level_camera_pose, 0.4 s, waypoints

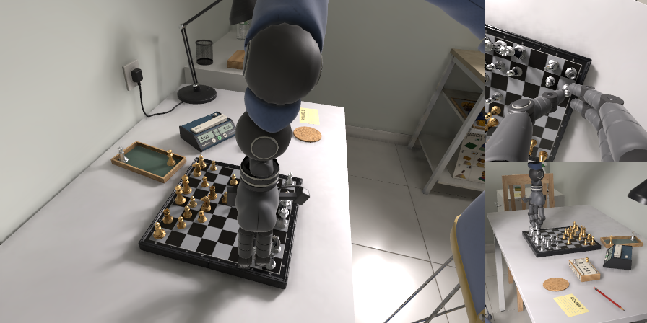R 37 467 325, 0 100 0, -2 0 -100, 7, tips 0 -13 177, 15 14 179, -15 19 178. Camera 532, 2 62 79, 100 -4 0
R509617331500600500498500400007t500500500i500500500m500500500

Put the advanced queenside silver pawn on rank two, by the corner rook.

R509621332500600500498500400005t500501500i500498499
